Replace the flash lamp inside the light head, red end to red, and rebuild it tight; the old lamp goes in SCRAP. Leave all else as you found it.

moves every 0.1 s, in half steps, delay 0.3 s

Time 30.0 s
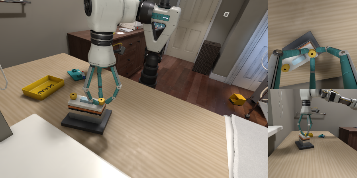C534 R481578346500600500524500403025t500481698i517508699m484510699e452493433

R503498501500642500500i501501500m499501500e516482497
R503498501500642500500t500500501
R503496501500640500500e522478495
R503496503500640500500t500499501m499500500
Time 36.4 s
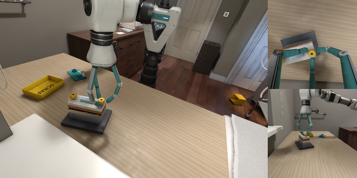C534 R481578346500600500551500414029t500479699i518511700m482510700e452495433

R503496503500640500500
R503496503500642500500e514480498
R503498501500642500500
R503498501500642500500e522478495
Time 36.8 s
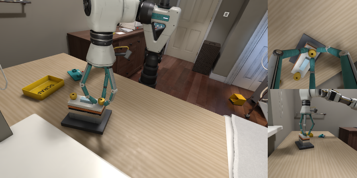C534 R481578346500600500476500403029t500479699i518511700m482510700e453491433

R503496501500640500500
R503496501500640500500
R503498503500640500500e524478496
R503498501500640500500
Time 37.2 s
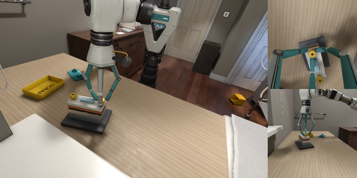C534 R481578346500600500414500449029t500479699i518511700m482510700e455487433

R503498501500636500500t500502500i497498500m503499500
R501496502500616500500t500504500i495497500m505497500e526480495
R501498502500592500500t500504500
R503496501500562500500t500504501i499500500m501499500
